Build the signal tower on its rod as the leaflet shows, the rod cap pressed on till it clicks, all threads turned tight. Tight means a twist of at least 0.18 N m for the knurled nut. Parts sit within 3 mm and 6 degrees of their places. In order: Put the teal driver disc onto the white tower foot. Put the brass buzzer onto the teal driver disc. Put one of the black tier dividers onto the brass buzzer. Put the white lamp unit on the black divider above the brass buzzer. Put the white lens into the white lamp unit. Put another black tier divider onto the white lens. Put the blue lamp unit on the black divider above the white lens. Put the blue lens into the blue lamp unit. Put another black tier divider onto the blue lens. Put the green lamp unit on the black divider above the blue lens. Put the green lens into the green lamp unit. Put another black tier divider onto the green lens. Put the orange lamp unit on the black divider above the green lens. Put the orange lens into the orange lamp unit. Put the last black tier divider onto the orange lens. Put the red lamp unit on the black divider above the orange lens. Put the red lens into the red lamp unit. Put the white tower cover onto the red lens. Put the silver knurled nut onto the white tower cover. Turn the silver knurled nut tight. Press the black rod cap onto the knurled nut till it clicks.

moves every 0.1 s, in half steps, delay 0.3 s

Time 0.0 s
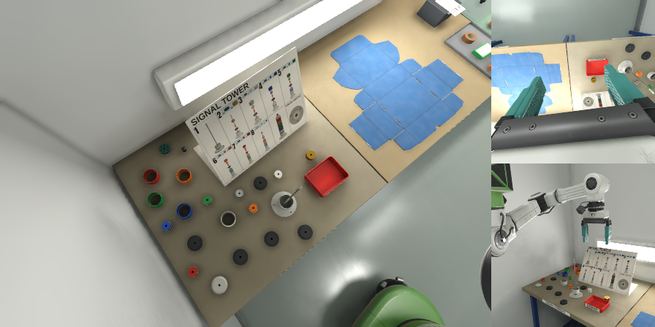C570 R632601296500600500428500431094e572557241

hold
R500498500
R501496503502502501500
R502492507504504499500
R502488513507508498500e499510504
R500484519509512499500e498514506
R501480523513514498500e500512506
R501474528515516499500e500512506
R499468534518518498500e499518508
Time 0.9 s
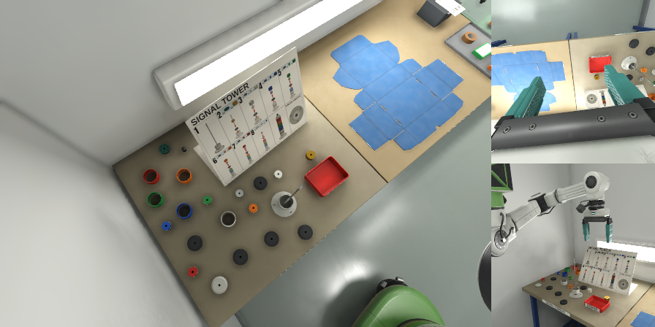C570 R632599298501600504425503434094e572557242

R498462537520520498500e501520511
R496456539523522499500e499520508
R492452542525522500500e501524511
R489446545527522501500e501524511
R483442545529524501500e501526511
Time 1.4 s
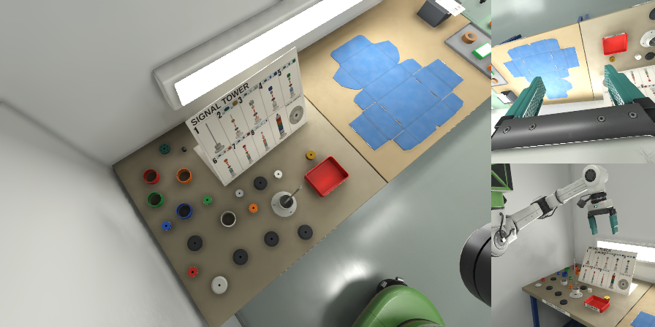C570 R631591307504598519415514449094e571562244

R475436544531524502500e499534510
R466434544533522503500e502536513
R458434543533518503500e501538511
R449434540532516504500e504540514
R435436537532516506500e501542509
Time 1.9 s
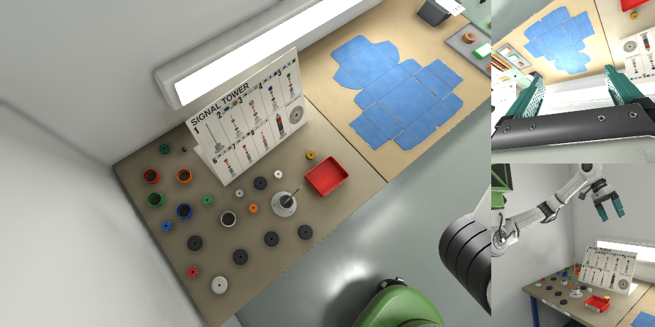C570 R627575318510590542407523473094e572569247

R423444533530514506500e504544512
R409452526528510505500e503546509
R398464521525506506500
R387476517523500506500
R370480509520486492500
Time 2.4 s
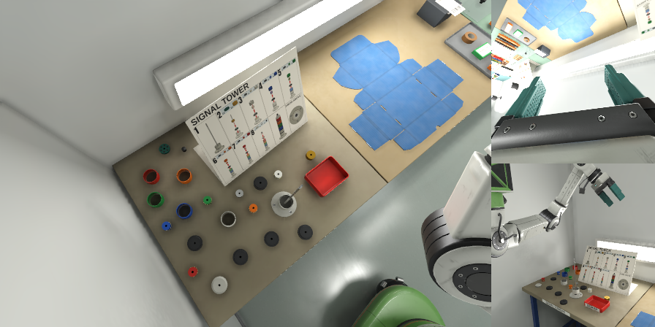C570 R610559328515576564403524494094e572579250

R355478500513466467500e524558529
R340482486510448444500e532558542
R330500479506436426500e515540518
R325514467503436421500e494522487
R341528464503440423500e492516487
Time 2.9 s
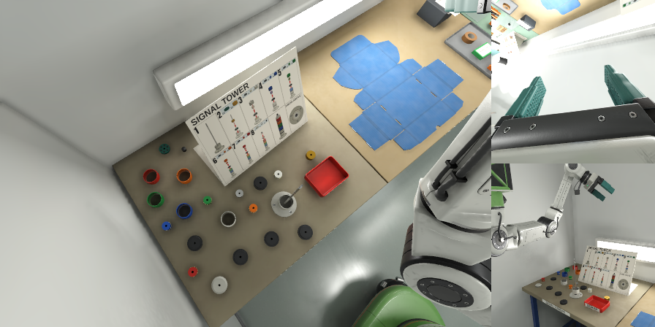C570 R577552331513562577408536487094e570588247

R351552461500444420500e494520487
R362570458498448419500e496522488
R375586456496450418500e494524485
R393588466495450420500e498520493
R415556482491444432500e504500508
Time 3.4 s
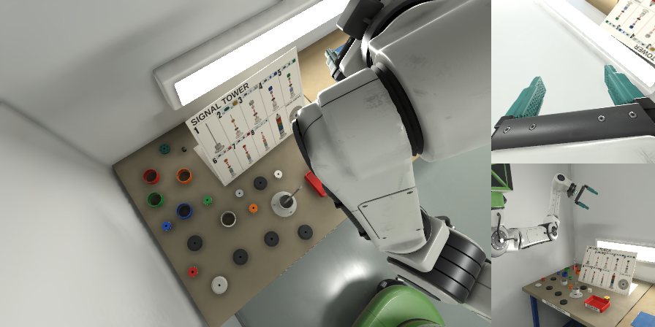C570 R534560322511552584472583452094e571595247

R437512500489440450500e518482529
R450482504487438464500e521468537
R453480501488438466500e523466537
R455480495492438466500e526468536
R461486491496438467500e523472537
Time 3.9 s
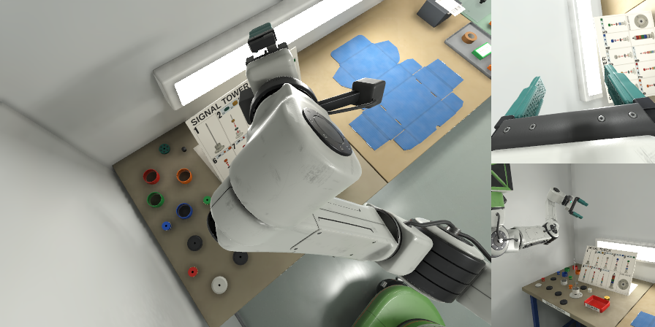C570 R510574317500553585546575453094e572597248

R465490486496440467500e527474532
R468496481498442468500e527472534
R472502478498444468500e526472530
R478508478498446468500e528472530
R482512477500450468500e525474525
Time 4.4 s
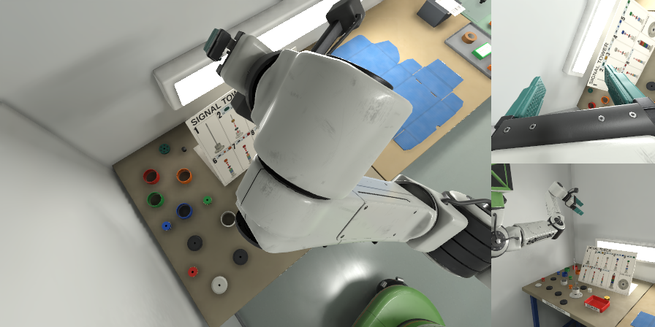C570 R499572314475562574584552485094e578589257

R487516477499452470500e526476523
R491520476498454474500e526476523
R497524478498458474500e527480522
R499522478498462476500e524480516
R501524477497464478500e522480516
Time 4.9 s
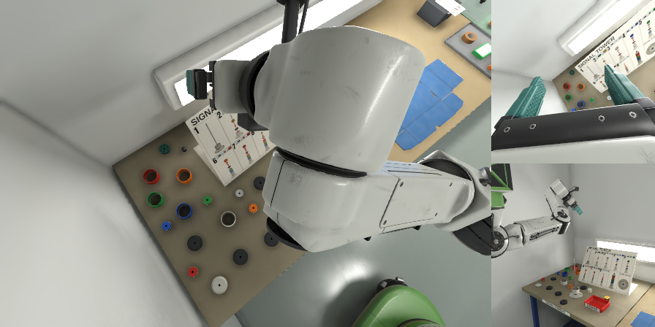C570 R493575308463572559593526526094e584582263

R504524480496466480500e523486514
R506524481498470482500e521488513
R508524484497474484500e515486511
R509520486496478486500e518488510
R508520488496480488500e512488508
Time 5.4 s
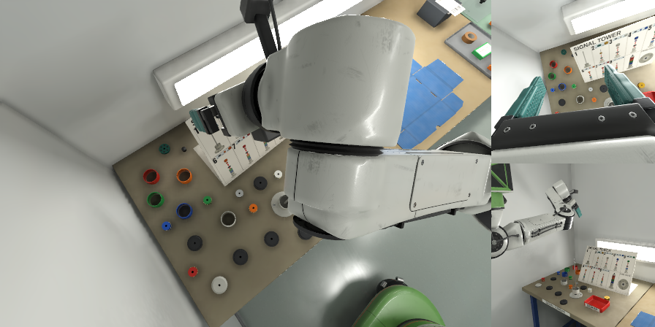C570 R494582303461581544582509556094e590577268

R508518490497482491500e512492508
R508510490499486491500e507490504
R506510494498490493500e509494503
R504506495499494496500
R503504497499496497500
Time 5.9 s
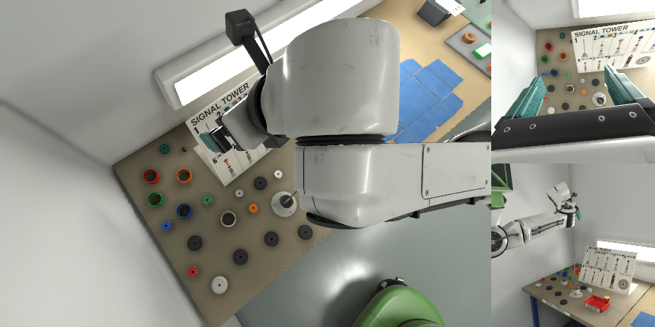C570 R496588299463586535571501571094e594574271

hold
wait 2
R500498500
R499496502501502503500
R494492504502504507500
R489488509503506511500
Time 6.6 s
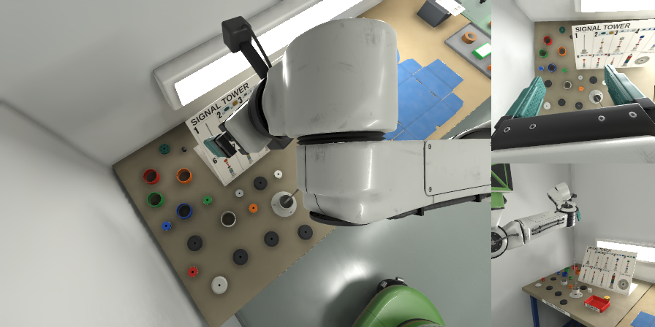C570 R496589299465588533568500574094e595573271

R485484512503508516500
R482478515505510523500e509502510
R478472516506512527500e516504510
R475464517504514531500e512502508
R472456516504512537500e511506510
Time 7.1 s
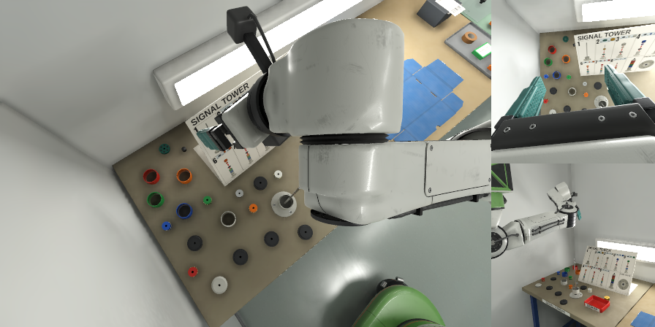C570 R494586301458583536571505570094e596574272

R470446515505512542500e515504511
R471442511504510546500e517508512
R470434507502508549500e519508513
R471424499503504554500e521512513
R474418489502500558500e525512515
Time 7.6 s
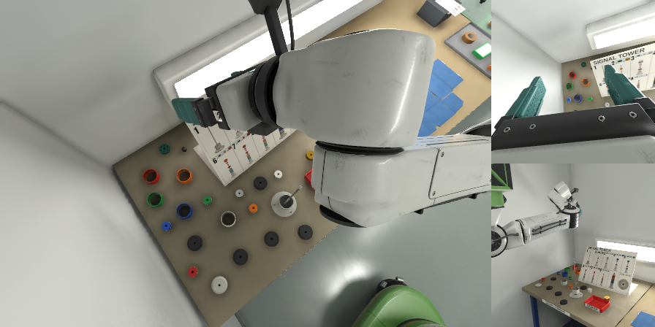C570 R486575305439565546574526562094e599574274

R480418483502494556500e525516515
R483418482504488552500e525514513
R487426483510484546500e521514511
R491438482516480539500e521518511
R495446477520476536500e520518511
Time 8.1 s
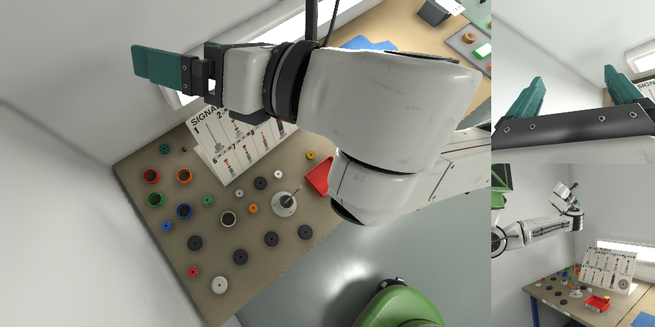C570 R480555303416528546553557563094e605577277

R498458468519472532500e521520511
R502466456520468528500e523520512
R506480443522464522500e525520513
R511498434524462516500e524520510
R516514427524458510500e524520510
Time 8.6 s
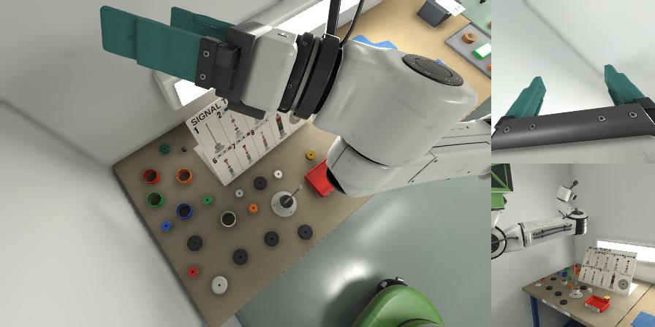C570 R478540296404492528518559579094e610581280

R520534420524456504500
R525552418525454496500
R530572417525454489500e523516508
R539590420525454483500e523522506
R543616428524456472500e523520506
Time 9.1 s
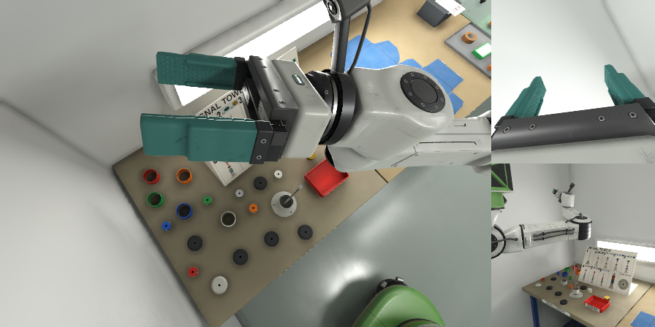C570 R482543277403480489481542589094e617586283

R553626436523458468500e521518507
R563632443523460461500e523516506
R577620448522464454500e525504506
R582588451518474451500e527488507
R580556463518486453500e527478507
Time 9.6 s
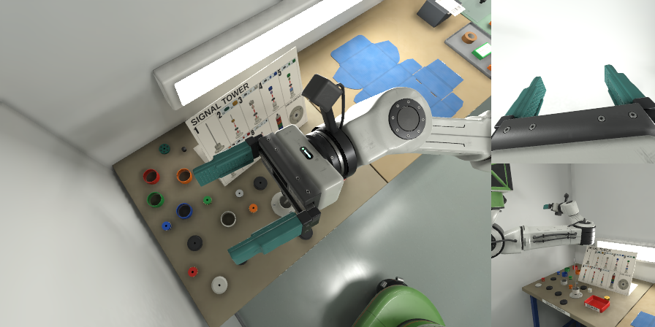C570 R493571258414507450454530584094e623591285

R573542478519498456500e523472508
R568536493521508456500e523472506
R563534508522516459500e523470506
R556534521521522463500e523474506
R552530532522526465500e521478505
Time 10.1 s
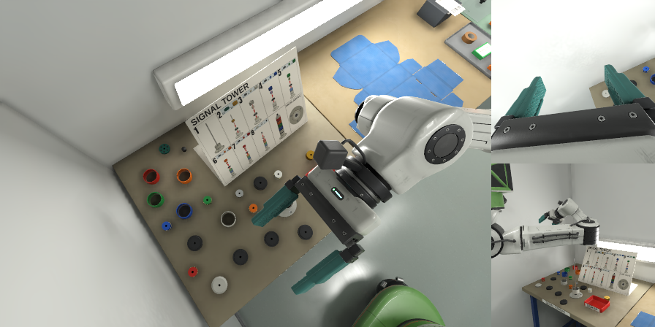C570 R513591249433548444457536583094e631589287

R549526542523530470500e518480502
R545518549522534473500e518478502
R542514552520536479500e523476501
R538508551520536484500e521476501
R536504550519536487500e513486500
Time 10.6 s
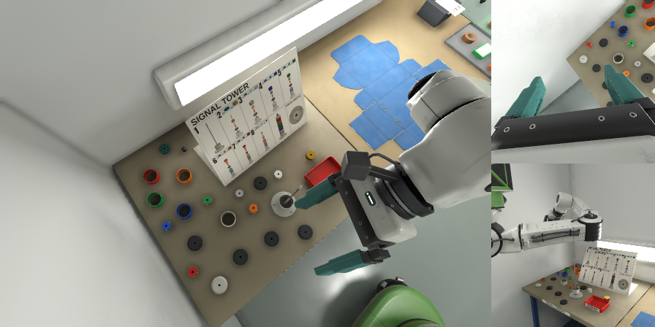C570 R528599257442577471488527596094e637583288

R530496548518534491500e513486500
R527496545515532492500e511484499
R526494542515530494500e511488499
R524490535511526497500e511488499
R520490530511520499500e511492499
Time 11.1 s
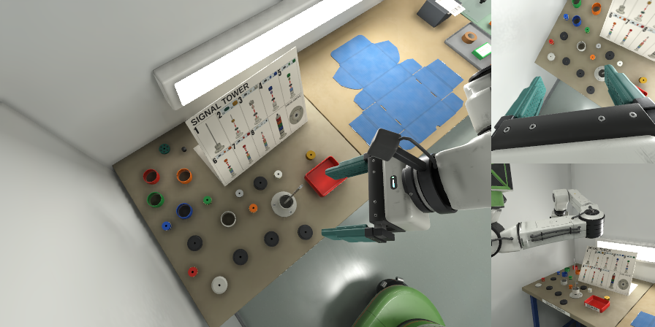C570 R537601270448586503523510597094e642578288

R513492523509516499500e504490499
R509494516506512500500e500498500
R507496511504508501500e500500500
Re504498499
R502498501500502500500
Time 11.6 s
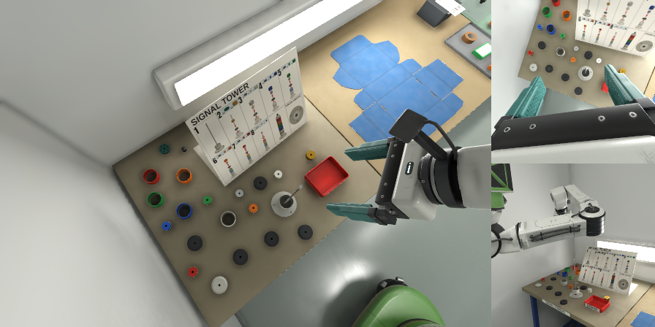C570 R542598279452585521542501591094e645576288

hold
R500498500
hold
R493500496
R483500488
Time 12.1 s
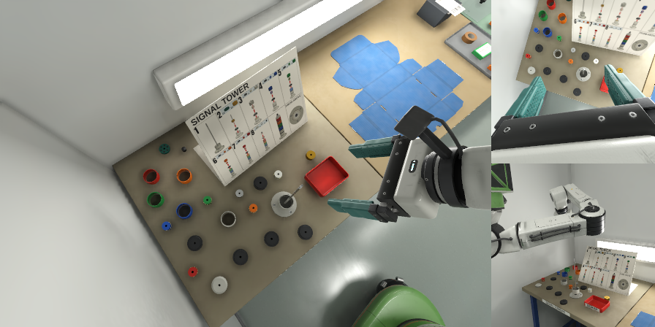C570 R543598280453585523545500589094e645575288

R464502482500506500500
R448504480501514503461
R439506482503522503500
R439506486504528506500
R446508490504528506500
R454506493504524506500
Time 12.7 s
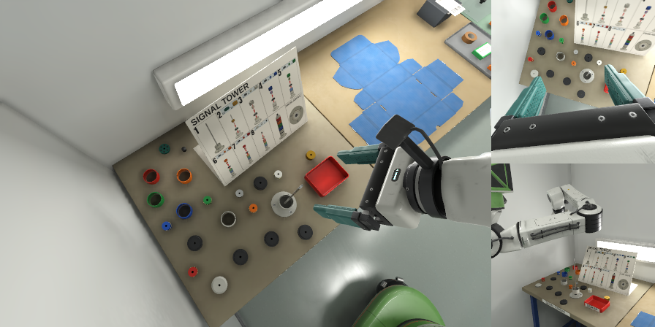C570 R536599276453585526549500587094e638573287

R464506494503518503500
R473506493502512501500
R485504495502508501500
hold
hold
